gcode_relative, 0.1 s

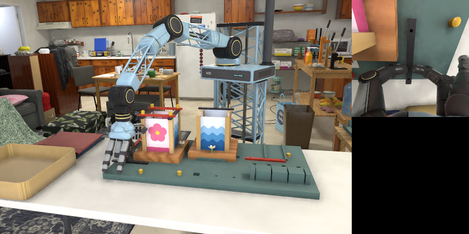R 942 61 31, 6 3 -100, 88 46 7, 9, tips 0 -19 158, 30 119 162, 0 13 160, -30 118 163. Base. Camera 1642 988 542, -71 -64 -27, -66 75 -3

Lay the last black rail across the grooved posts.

G91 G1 X0.1 Y0.1 Z5.9 A0.0 B0.0 C0.0 S0.0
M100 (index) 0.0 -2.5 2.4
